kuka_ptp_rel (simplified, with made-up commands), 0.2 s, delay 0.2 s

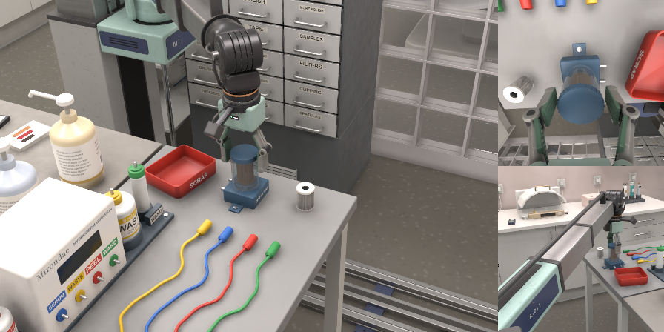R joints 45 99 209 209 0 -99 -134, 662 -614 88, 0 0 -100, -100 3 0, 66. Torso joints 546. Camera 1161 -1504 812, -39 71 -59, 89 46 -4

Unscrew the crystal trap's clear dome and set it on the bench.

PTP_REL {A1 0.00, A2 0.00, A3 -0.1, A4 -0.1, A5 -0.02, A6 0.03, A7 25.83}
